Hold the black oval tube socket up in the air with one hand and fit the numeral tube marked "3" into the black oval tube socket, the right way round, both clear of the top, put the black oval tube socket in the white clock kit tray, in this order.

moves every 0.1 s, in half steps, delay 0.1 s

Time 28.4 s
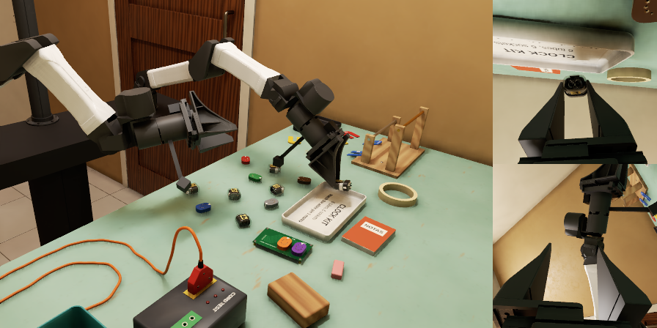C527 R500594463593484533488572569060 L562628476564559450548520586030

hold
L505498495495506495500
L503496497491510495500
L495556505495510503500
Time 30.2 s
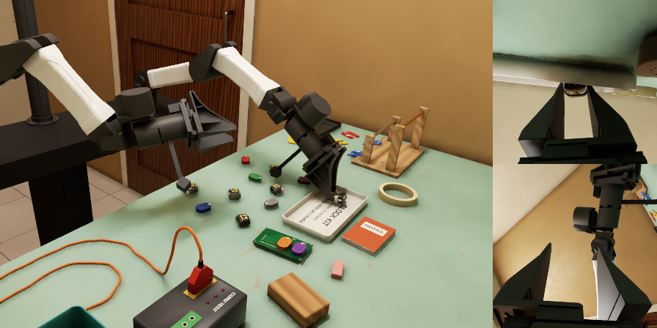C527 R500594463593484533488572569060 L561637476561559448550522584030

hold
hold
L469564531515502521500
L487458515504500507500
L490394512499500502500
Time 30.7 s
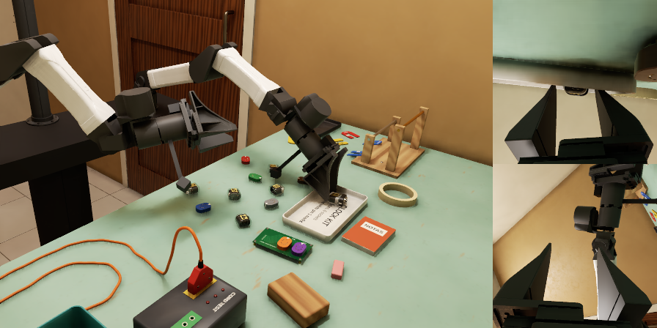C527 R500594463593484533488572569060 L561638476561559448550522584050

L480372519501500504500
L475348524498500499500
L475326524492500492500
L473344528489500489500
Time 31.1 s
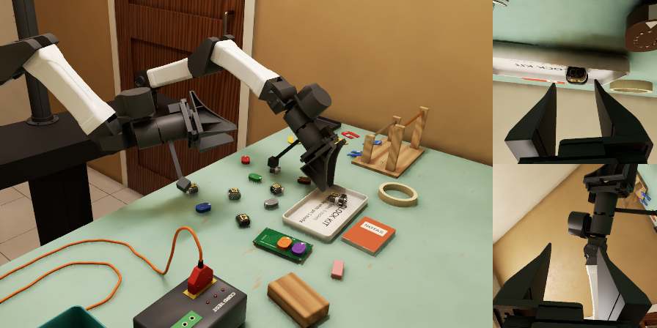C527 R500594463593484533488572569060 L558629478559562449550522584050

L475384528
L483430524493500496500
hold
hold
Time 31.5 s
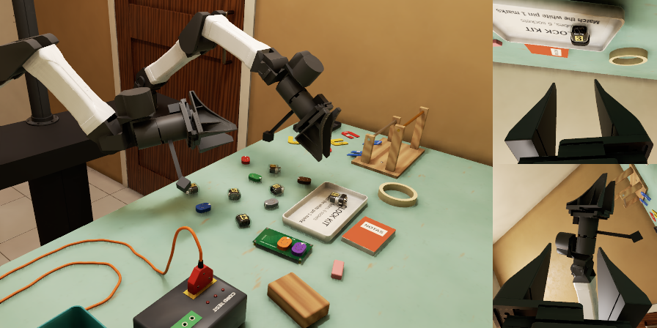C527 R500594463593484533488572569060 L554613481561559447550522583050

hold
hold
hold
hold
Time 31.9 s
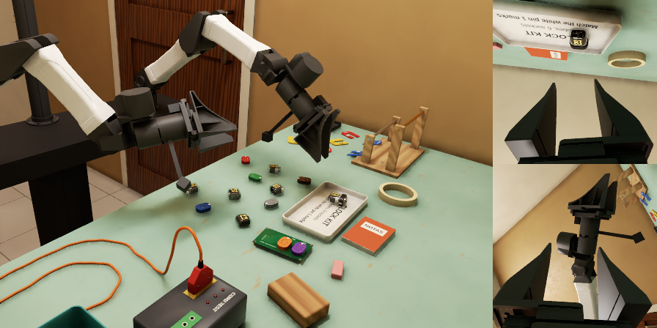C527 R500594463593484533488572569060 L553615482561560448550522584050

hold
hold
hold
hold
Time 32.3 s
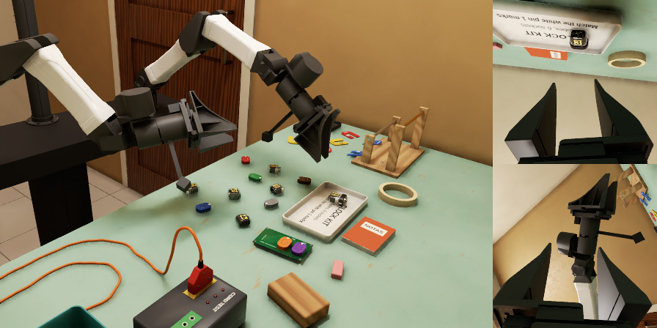C527 R500594463593484533488572569060 L553615482561560448550522584050

hold
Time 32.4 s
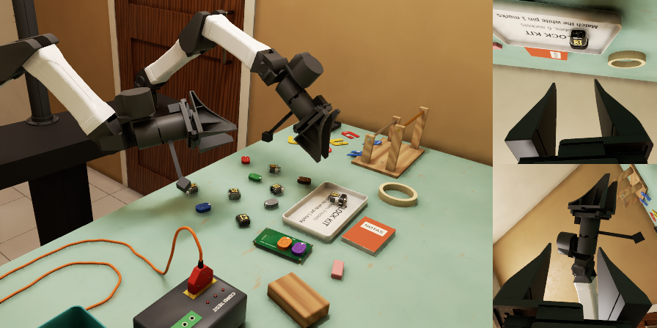C527 R500594463593484533488572569060 L553615482561560448550522584050

hold
hold
hold
hold
hold
hold
hold
hold
hold
hold
hold
hold
hold
hold
hold
hold
hold
hold
hold
hold
hold
hold
hold
hold
hold
hold
L503472505
hold
hold
hold
hold
hold
hold
hold
hold
hold
hold
hold
hold
hold
hold
hold
L503472505
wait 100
done
